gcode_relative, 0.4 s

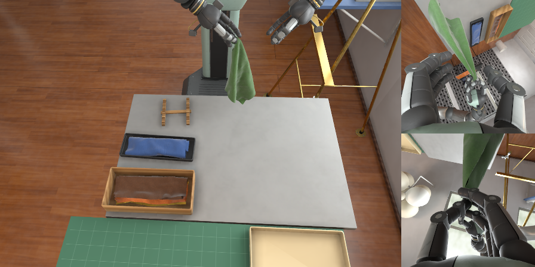R 611 65 1180, 19 74 -64, -95 -2 -30, 0, tips 0 -3 144, 23 -8 143, 0 10 150, -23 -5 143. L 598 210 1176, 30 -66 -69, 87 -12 48, 57, tips 0 38 145, 23 -37 147, 0 -36 146, -23 -37 147. Base. Camera 1451 35 1870, -54 -7 -84, -7 100 -4

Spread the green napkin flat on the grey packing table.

T1 G91 G1 X0.0 Y0.0 Z0.0 A0.0 B0.0 C0.0 S0.1
T2 G91 G1 X0.0 Y0.0 Z0.0 A0.0 B0.0 C0.0 S57.8
